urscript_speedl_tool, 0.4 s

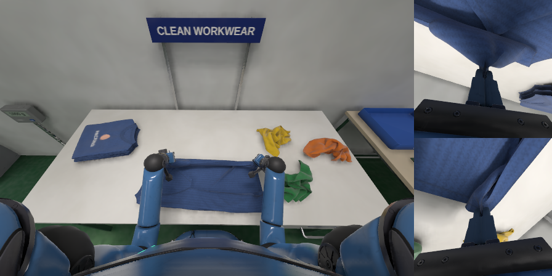R 283 737 398, 0 86 52, -71 -37 60, 3. L -203 683 407, 0 79 61, -98 11 -15, 5. Base. Head 0 52. Camera 1621, 0 79 62, 100 0 0

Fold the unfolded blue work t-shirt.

speedl(in_tool([0.046, -0.049, -0.006, -0.21, -0.21, 0.00]), a=5) # right
rq_move(255) # right
speedl(in_tool([0.131, 0.025, 0.019, 0.04, -0.26, -0.01]), a=5) # left
rq_move(248) # left
set_base([0.000, 0.000, 0.000])
set_head([0.00, 0.00])
